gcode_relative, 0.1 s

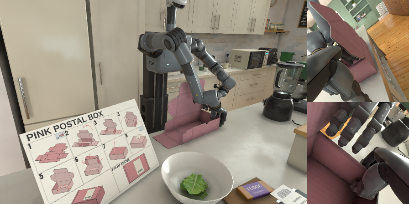R 473 37 941, 0 1 -100, -5 100 1, 5, tips 17 28 122, 24 50 123, 6 49 125, -13 48 121. L 380 87 994, 4 -32 -95, -9 94 -32, 96, tips 16 13 121, 29 -104 124, 6 -107 124, -18 -107 121. Base. Camera 1090 -870 1448, -76 55 -35, 57 82 2

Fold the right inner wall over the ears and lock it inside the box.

T1 G91 G1 X0.0 Y0.0 Z0.0 A0.0 B0.0 C0.0 S0.0
T1 M100 (thumb) 0.3 -0.9 0.2
T1 M100 (index) 0.0 1.6 0.7
T1 M100 (ring) 0.1 1.4 1.2
T2 G91 G1 X0.0 Y-0.6 Z-4.8
T2 M100 (index) 0.2 -1.0 -0.8
